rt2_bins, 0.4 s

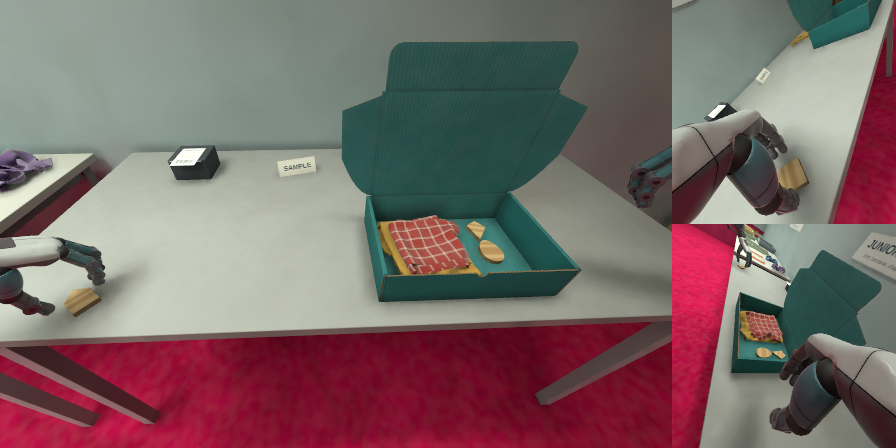R 565 -635 206, 0 0 -100, 58 81 0, 50, tips 21 23 153, 30 93 155, 6 93 154. L 590 490 44, 2 -1 -100, -77 64 -2, 63, tips 21 -16 153, 30 -100 155, 6 -100 155. Base. Head -5 42. Camera 247 -7 490, 74 -7 -67, -9 -100 0

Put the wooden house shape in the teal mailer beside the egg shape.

0 128 128 128 128 128 128 148 128 128 128 128 128 128 128 128 128 128 128 117 128 127 128 120 128 128 128 128 128 128 128 128 128 128 128 128 128 128
